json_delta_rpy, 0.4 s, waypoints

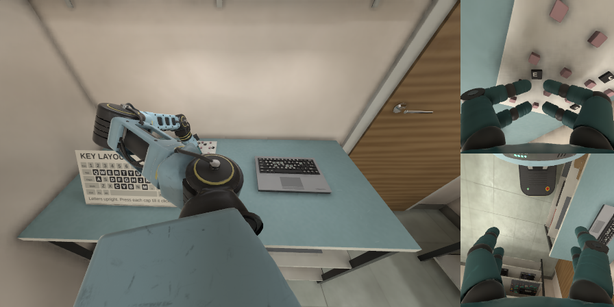R 284 -6 1236, 0 0 -100, 0 100 0, 112, tips 19 -66 131, 19 66 131, -19 66 131, -19 -66 131. L 32 703 817, 27 5 -96, -21 98 0, 14, tips 19 15 110, 19 -15 109, -19 -15 109, -19 15 109. Base. Head 77 42. Camera 69 84 1376, 16 72 -68, 98 -22 0

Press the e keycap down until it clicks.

{"right": {"position": {"x": -0.2, "y": -0.1, "z": 0.1}, "rotation": {"roll": 0.1, "pitch": 0.0, "yaw": 0.0}}, "left": {"position": {"x": -0.1, "y": -0.2, "z": 17.3}, "grip": 0.11, "thumb": {"thumb_x": 0.0, "thumb_y": -1.0, "thumb_z": -1.0}, "index": {"index_x": 0.0, "index_y": 0.3, "index_z": -0.2}, "middle": {"middle_x": 0.0, "middle_y": 1.0, "middle_z": 0.0}, "ring": {"ring_x": 0.0, "ring_y": -1.0, "ring_z": 0.0}}, "base": {"forward": 0.0, "left": 0.1, "turn_left": 0.0}, "head": {"pan": -0.1, "tilt": 0.0}}
